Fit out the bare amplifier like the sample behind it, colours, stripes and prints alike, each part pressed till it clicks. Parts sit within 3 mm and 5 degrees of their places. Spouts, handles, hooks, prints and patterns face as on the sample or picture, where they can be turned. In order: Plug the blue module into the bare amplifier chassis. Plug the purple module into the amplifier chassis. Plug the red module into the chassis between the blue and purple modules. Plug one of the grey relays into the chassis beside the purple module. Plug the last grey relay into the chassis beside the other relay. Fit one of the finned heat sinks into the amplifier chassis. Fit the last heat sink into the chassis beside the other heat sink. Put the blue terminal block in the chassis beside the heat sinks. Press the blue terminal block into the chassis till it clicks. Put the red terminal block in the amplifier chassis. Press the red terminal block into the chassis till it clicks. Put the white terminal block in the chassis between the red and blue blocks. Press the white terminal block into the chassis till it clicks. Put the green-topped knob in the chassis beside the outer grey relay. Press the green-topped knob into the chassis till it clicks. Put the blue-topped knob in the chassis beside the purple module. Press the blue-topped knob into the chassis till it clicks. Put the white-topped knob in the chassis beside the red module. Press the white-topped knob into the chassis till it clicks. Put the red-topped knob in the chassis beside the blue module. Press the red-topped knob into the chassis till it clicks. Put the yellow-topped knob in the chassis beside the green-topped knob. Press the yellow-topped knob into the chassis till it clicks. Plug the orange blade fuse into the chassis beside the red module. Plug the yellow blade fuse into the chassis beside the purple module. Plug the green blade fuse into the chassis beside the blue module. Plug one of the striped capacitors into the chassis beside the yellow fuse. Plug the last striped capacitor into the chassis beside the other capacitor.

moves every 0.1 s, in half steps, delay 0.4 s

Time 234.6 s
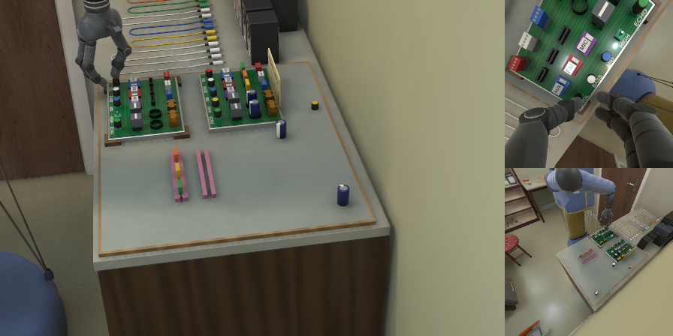C535 R407751715500600500422500437021t500478677i515521678m485521678e435622620

Rt500495503
R494530498t500494504
Rt500493505
Rt500492505
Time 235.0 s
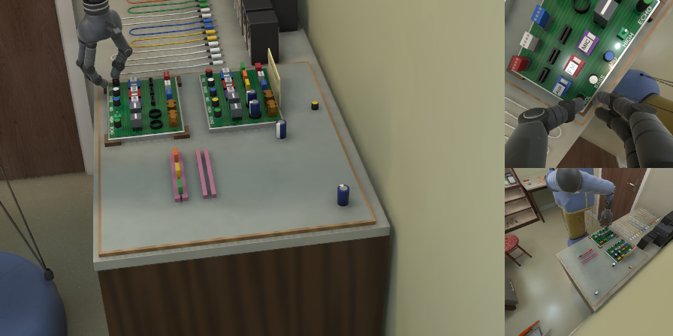C535 R407752715502600501422503438018t500481674i515521678m485521678e435623621

R494526498t500491506
R494510498t500490506
R494492498t500489506
R498484498t500490505
R504476500496502504500t500493503
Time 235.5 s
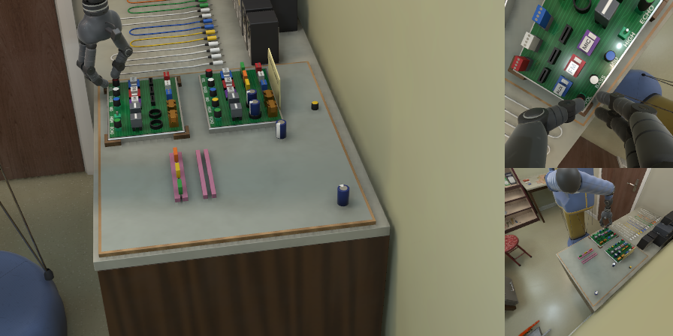C535 R407753716503600502422504438017t500482674i515521678m485521678e435624620

R520454499498506502500t500503498
R542434496500514500500t500506497e482456465
R575434490500522500500t500506497
R599448487500528500500
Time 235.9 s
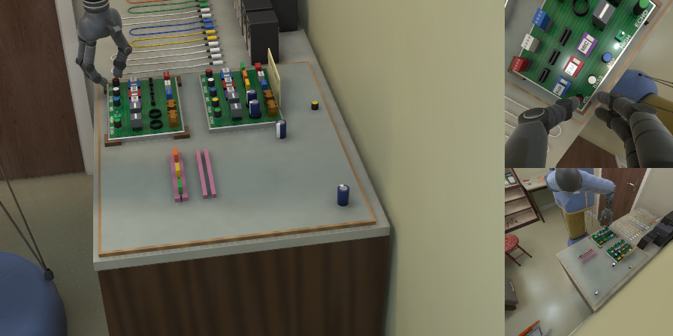C535 R407750715501600500422501438027t500471680i515521678m485521678e435623620

R615470486500534500500
R617490484500534500500e502512470
R617500484502534498500e501512478
R617498486502534496500
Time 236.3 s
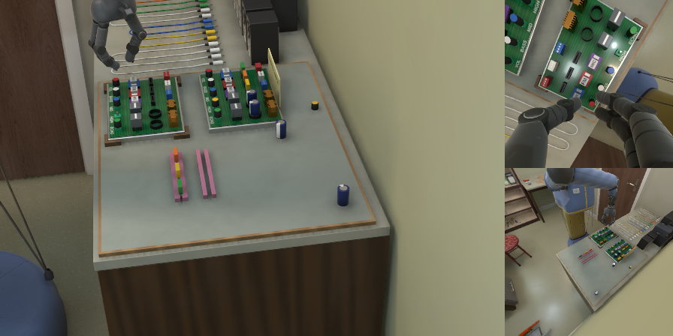C535 R420737713500600500414501448022t500477677i515521678m485521678e431615613

R615498486500534496500e502506498
R615500484500536496500e497486514
R617498486500536496500e499492518
R617498486500534496500e507512518
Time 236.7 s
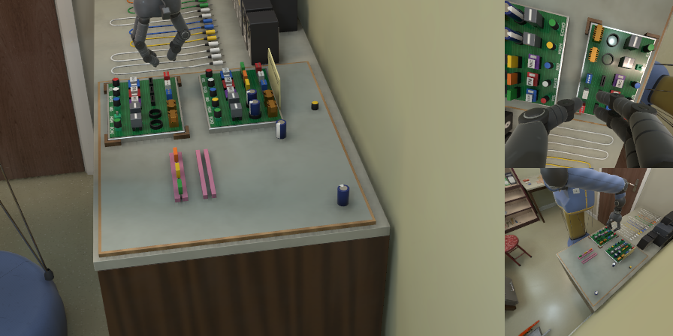C535 R446735709500600501404500472022t500477677i515521678m485521678e431616606

R617500484500534496500e513526521
R617500484500534496500e515528527
R615500486500534496500e514530535
R615498488500534496500e516532545
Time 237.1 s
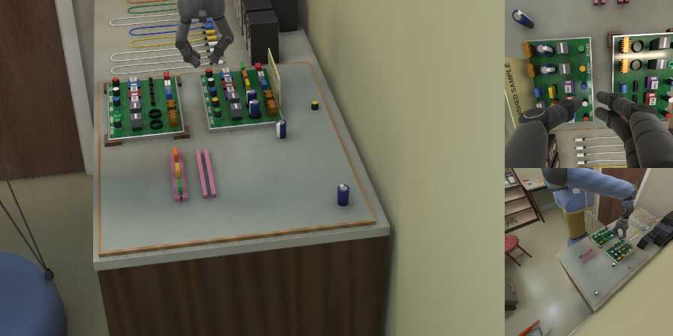C535 R472735705501600502400501499022t500477677i515521678m485521678e431615608

R617500486500534496500e515534553
R617500486498534494500
R613504486498534494500
R607514488498532496500
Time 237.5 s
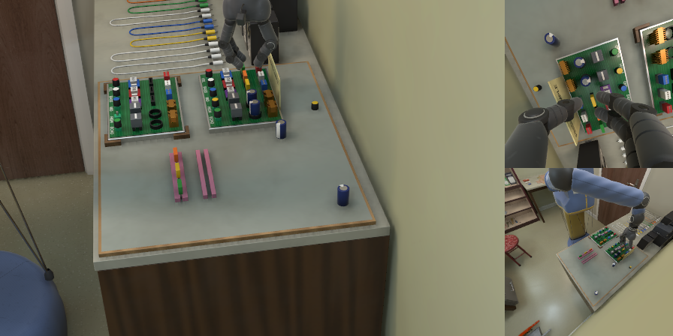C535 R499735701501600502403501525022t500477677i515521678m485521678e433620614

R585532492498524496500
R556552497498518496500
R528562499
R508560502500502496500
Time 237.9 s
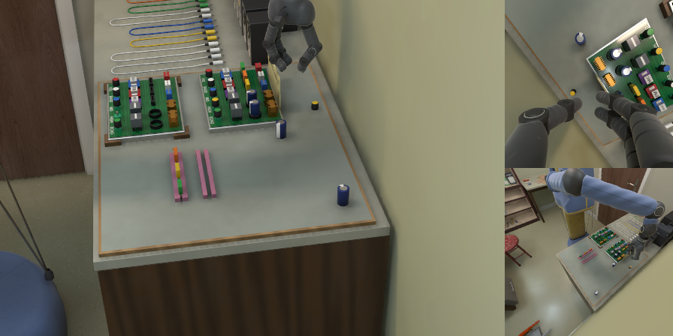C535 R525736697503600501413502549022t500477677i515521678m485521678e436627627

R498542502
R496522502
R496508504
hold
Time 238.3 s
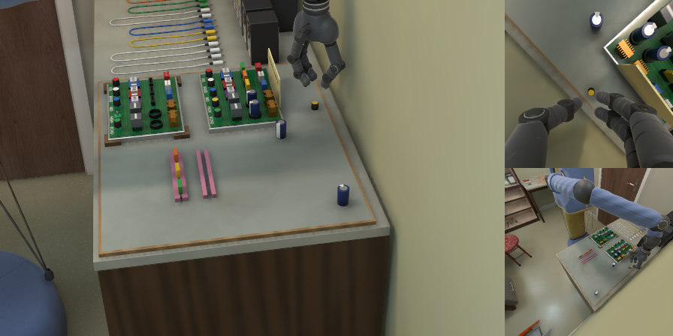C535 R536748696503600501419502558022t500477677i515521678m485521678e439640639

hold
hold
hold
hold
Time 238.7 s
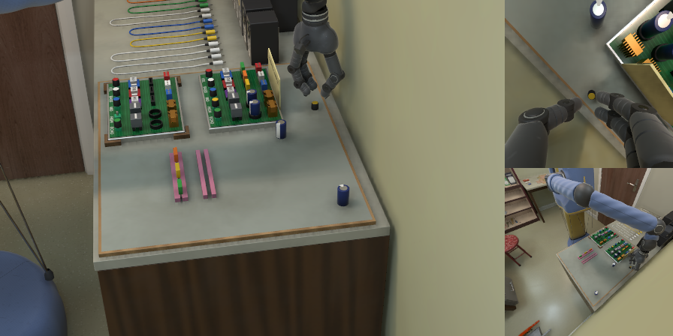C535 R536752696505600501419503558022t500477677i515521678m485521678e440643638

hold
R496496500
hold
R496498502
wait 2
R496510500
R496522500
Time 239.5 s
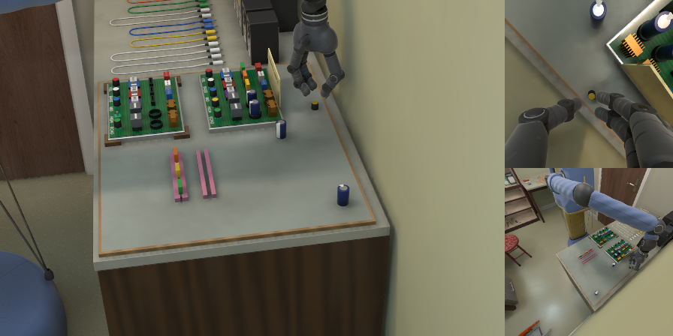C535 R536752696505600501419503558022t500477677i515521678m485521678e440643637

R496532502
R498534502
R496528502
R496518502
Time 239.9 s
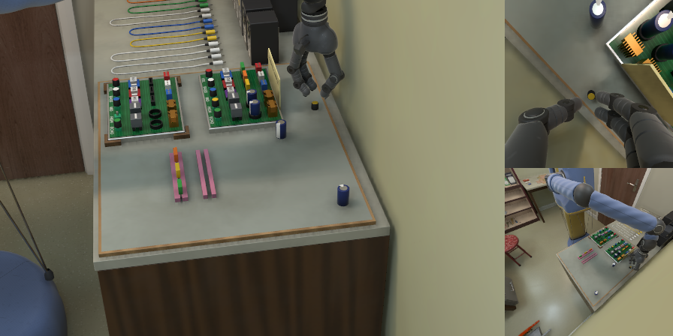C535 R536753696505600501419503558022t500477677i515521678m485521678e440644637

hold
R498500502
hold
hold
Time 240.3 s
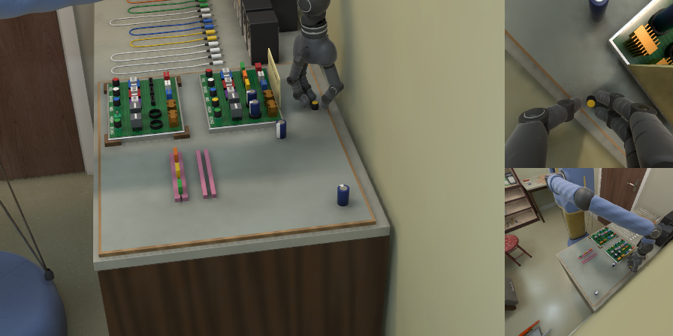C535 R536761696504600501419503558022t500477677i515521678m485521678e441649637

Rt500505500i500496500m500496500
Rt500506500i500495500m500495500
Rt500506500m500495500
Rt500506500i500495500m500495500
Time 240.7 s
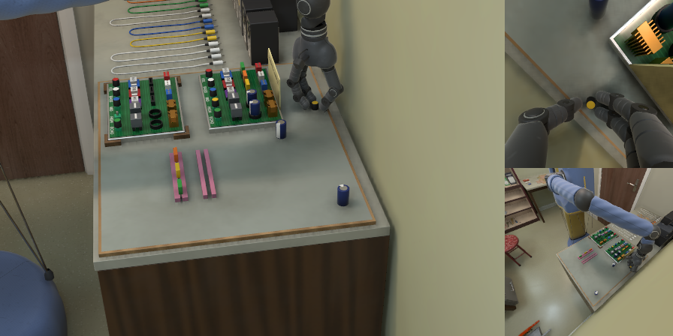C535 R536762696505600501419503558022t500477677i515521678m485521678e441649637

Rt500506500i500495500m500495500
Rt500506500i500495500m500495500
Rt500500499i500500499m500498500
Rt500504498i500497499m500498499
